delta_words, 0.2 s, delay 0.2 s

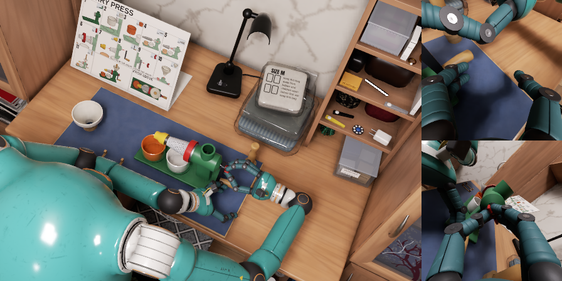R 169 1308 732, -89 0 45, 29 -76 59, 5, tips 0 -11 145, 12 6 146, -12 15 146. L 170 1395 668, 76 57 30, 37 0 -93, 79, tips 0 49 145, 12 -48 147, -12 -48 147. Base. Camera 1442, 7 84 54, 100 -8 0

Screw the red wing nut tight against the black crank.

R right 1 tipnear 48 tipleft 24 close 5t500514494i500490496m500487496 L right 0 tipaway 0 open 1t500501500i500500500m500500500 B500500500
